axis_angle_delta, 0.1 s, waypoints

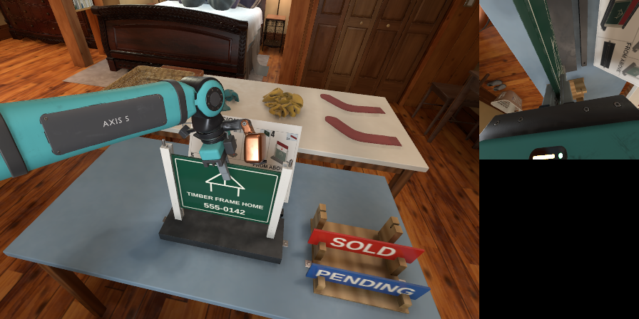R 567 -358 281, 0 -28 -96, 100 0 0, 6. Camera 121 -453 728, 75 11 -65, 18 -98 5

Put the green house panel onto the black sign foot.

position: 0.0 0.1 -4.7; rotation: -0.85 0.47 -0.25 0.4; gripper: 0.0
